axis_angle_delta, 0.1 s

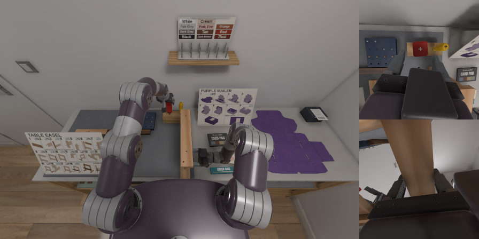R 324 -48 140, 2 100 -1, -100 2 0, 70. L 670 64 255, 47 -8 -88, -19 -98 -1, 71. Base. Head -1 53. Camera 18 -3 922, 60 -1 -80, -2 -100 0

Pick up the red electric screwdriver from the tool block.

right position: 0.0 0.0 0.0; rotation: 0.63 0.22 -0.74 0.1; gripper: 5.9
left position: 0.0 0.0 0.0
base: 0.0 0.0 0.0
